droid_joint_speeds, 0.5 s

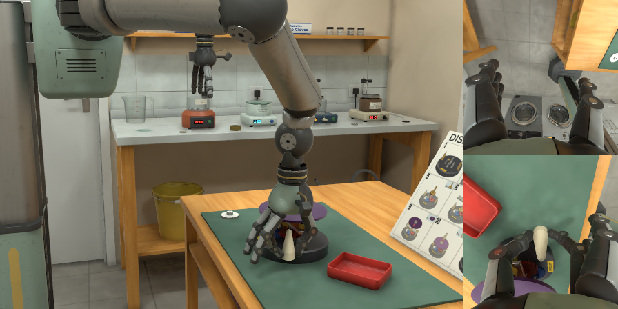R joints 90 56 -123 107 -58 -9 -41, 440 -328 907, -1 -1 -100, -100 0 1, 20, tips 0 -20 145, 23 82 143, 0 18 147, -23 82 143. L joints -21 129 8 116 -58 25 -137, 441 429 1165, 0 0 -100, 0 -100 0, 126, tips 0 76 145, 23 -74 147, 0 -74 147, -23 -74 147. Torso joints 876. Base. Camera 59 -1200 1320, 28 94 -22, 96 -28 1

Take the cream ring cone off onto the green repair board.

[-0.13, -0.05, -0.02, -0.11, 0.12, -0.04, -0.06, 0.95, 0.000, -0.014, 0.004, 0.000, 0.001, 0.000, 0.000, 0.023, 0.008, 0.000, 0.001, 0.000, 0.00, 0.00, 0.00, 0.00, 0.00, 0.00, 0.00, 0.00, 0.000, 0.000, 0.000, 0.000, 0.000, 0.000, 0.000, 0.000, 0.000, 0.000, 0.000, 0.000, 0.000, 0.000, 0.000, 0.000]
